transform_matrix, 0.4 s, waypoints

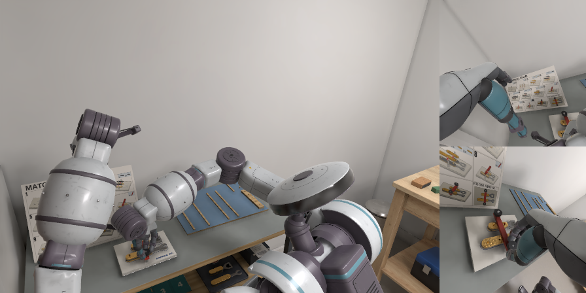R 624 269 74, 1 0 -100, 50 -87 0, 20, tips 21 37 153, 33 77 155, 9 78 154. L 659 398 449, 24 -8 -97, -97 -4 -24, 119, tips 22 14 152, 30 -130 154, 6 -130 154. Base. Camera -163 690 884, 64 -65 -40, -70 -71 3
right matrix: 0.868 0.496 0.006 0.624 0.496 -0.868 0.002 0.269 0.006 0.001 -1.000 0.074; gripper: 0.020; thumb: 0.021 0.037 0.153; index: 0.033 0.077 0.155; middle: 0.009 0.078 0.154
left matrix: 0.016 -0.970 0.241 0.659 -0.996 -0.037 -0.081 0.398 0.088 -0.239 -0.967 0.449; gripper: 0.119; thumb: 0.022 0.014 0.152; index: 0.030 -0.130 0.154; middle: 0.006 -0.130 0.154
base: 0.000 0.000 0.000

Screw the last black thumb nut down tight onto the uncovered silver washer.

right matrix: 0.868 0.497 -0.002 0.624 0.496 -0.868 -0.002 0.268 -0.003 0.001 -1.000 0.075; gripper: 0.021; thumb: 0.021 0.036 0.153; index: 0.033 0.079 0.155; middle: 0.009 0.079 0.154
left matrix: 0.022 -0.972 0.235 0.659 -0.996 -0.041 -0.079 0.397 0.087 -0.233 -0.969 0.449
base: -0.001 0.000 0.000
